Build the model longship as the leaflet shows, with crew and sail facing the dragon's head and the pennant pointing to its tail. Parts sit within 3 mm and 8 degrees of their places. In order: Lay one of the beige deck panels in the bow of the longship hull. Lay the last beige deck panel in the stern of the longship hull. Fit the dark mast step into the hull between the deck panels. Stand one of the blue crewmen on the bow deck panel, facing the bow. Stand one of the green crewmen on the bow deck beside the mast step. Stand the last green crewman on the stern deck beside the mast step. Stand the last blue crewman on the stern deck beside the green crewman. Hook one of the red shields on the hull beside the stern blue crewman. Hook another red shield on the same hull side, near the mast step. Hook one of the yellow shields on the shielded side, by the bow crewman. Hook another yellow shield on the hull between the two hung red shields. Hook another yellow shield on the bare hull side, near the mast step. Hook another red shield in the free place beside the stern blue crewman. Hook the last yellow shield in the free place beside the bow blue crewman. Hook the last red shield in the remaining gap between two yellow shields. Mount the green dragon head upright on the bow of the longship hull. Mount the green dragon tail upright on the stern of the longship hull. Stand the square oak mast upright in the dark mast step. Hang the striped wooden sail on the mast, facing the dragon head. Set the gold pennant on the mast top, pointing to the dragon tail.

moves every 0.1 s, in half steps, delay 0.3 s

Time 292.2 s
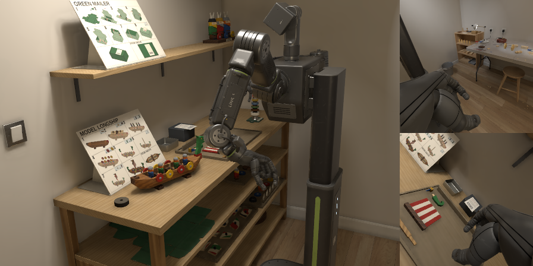C518 R556617762500600500404500527021t513516605i513562605m505537562r492534555l482533550e654567760 L542618501531582451416500446019t513482605i513439605m505463562r492467555l482467550e536526545

hold
hold
R500500500
R500502500 L502500501
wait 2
R501500498
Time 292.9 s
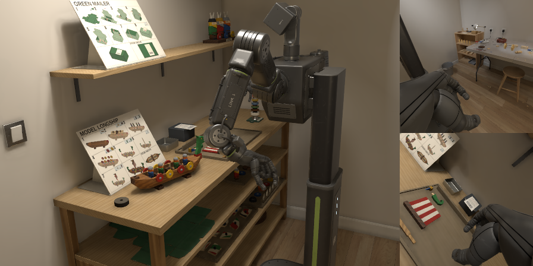C518 R556617763500600500404500527021t513516605i513562605m505537562r492534555l482533550e653567760 L542618501531582451416500446019t513482605i513439605m505463562r492467555l482467550e536526545

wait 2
B501498497
B502494488
B504487475
B507479461
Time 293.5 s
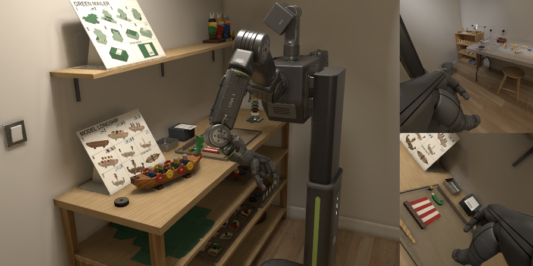C518 R556617763500600500404500527021t513516605i513562605m505537562r492534555l482533550e654567760 L541619501531582451415500447019t513482605i513439605m505463562r492467555l482467550e536526546

R503502509500500500500 B509472450
B510467440
B511463431
R503500499 B512460425
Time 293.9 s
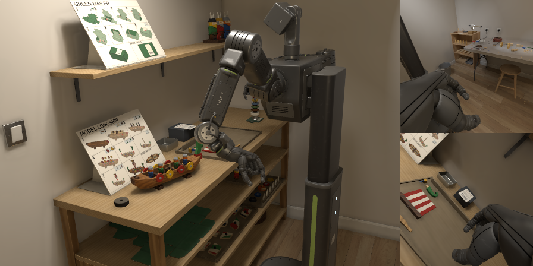C518 R571617774500600500407500537021t513516605i513562605m505537562r492534555l482533550e668567762 L529619515526582449410500455019t513482605i513439605m505463562r492467555l482467550e528526561

B512458422
B512458422
B511459424
B511461428
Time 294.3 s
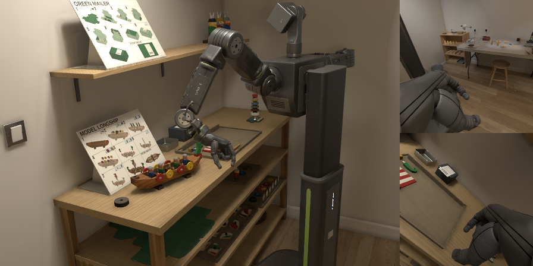C518 R605618795501600500417500555021t513516605i513562605m505537562r492534555l482533550e696567762 L509619550514582444403500475019t513482605i513439605m505463562r492467555l482467550e518526594

B510465434
B509470443
B508475454
B506482467
